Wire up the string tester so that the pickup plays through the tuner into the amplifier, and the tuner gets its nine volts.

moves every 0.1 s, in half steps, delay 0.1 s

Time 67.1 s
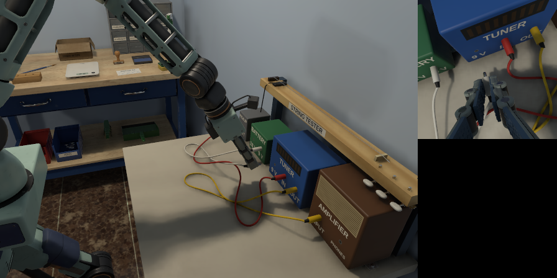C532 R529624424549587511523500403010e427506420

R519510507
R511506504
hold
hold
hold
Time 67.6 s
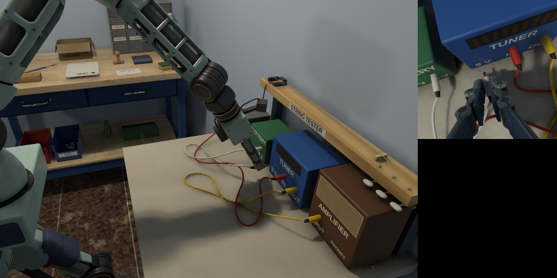C532 R533626425548587512526500403010e432509421

hold
R505500502500498500500
R510500502
R515500504500496500500
R520500504502494499500
R523500507502494499500
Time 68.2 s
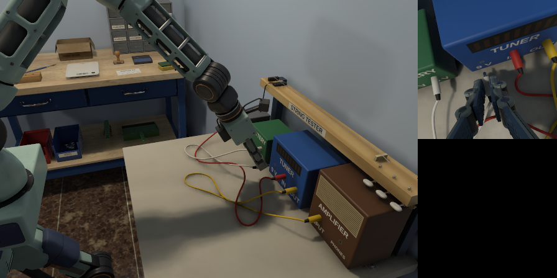C532 R535626426548587513527499404010e433509421

R526500508500496500500
R528500511
R525500510
R523498511
R525498510
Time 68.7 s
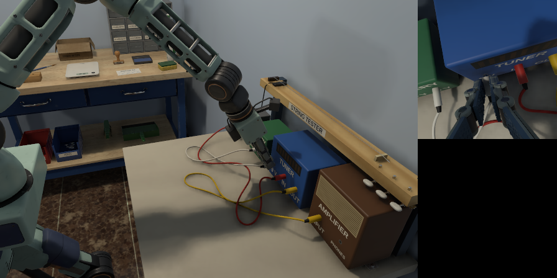C532 R540626427546587515530500405011e436513422

R523498511
R515498508
R510498506
R504498505
R499498503
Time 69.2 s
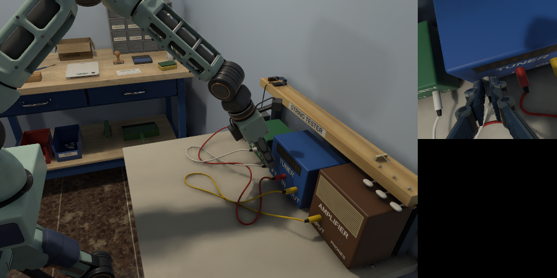C532 R541626427546587514530500405011e437514423

R496496502
R496496502
hold
R496496502
hold
R496496502500500500517
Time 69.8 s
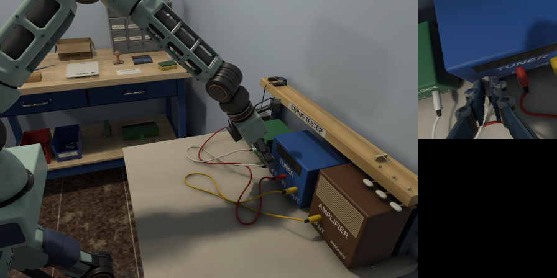C532 R541626427548587515530499405011e437513422

hold
hold
hold
R499500498
R496494497
